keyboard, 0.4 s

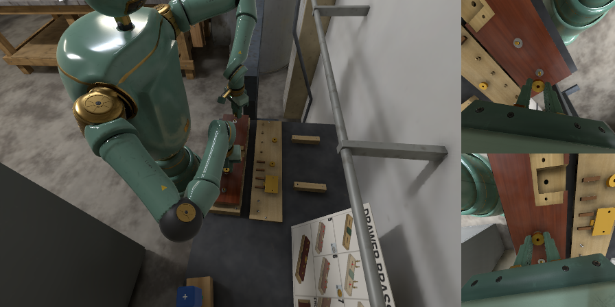R -57 710 429, 0 100 0, 100 0 -1, 23. L -12 693 704, 0 100 0, -57 0 82, 24. Base. Camera 811, -5 82 57, 100 6 0

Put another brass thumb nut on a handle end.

R> x11 L> a3 f2 s2 x12
